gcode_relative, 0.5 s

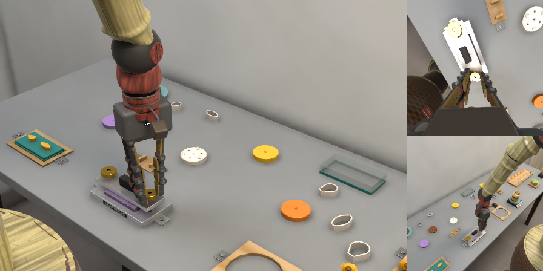R 445 104 64, 0 -1 -100, 95 -31 0, 25. Base. Camera -143 -642 737, 60 61 -51, 70 -71 -3

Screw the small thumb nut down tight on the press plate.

G91 G1 X0.0 Y0.0 Z0.0 A-0.3 B-0.1 C-58.2 S20.2
